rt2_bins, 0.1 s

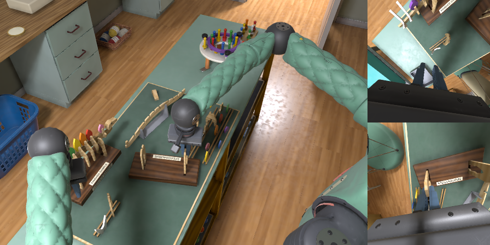R 593 172 156, 5 -6 -100, 77 63 0, 6. L 627 566 276, 0 0 -100, -46 -89 0, 20. Camera 77 653 1069, 50 -46 -73, -67 -74 0

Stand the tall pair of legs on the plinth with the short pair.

0 128 128 126 128 128 129 255 128 128 128 128 128 128 208
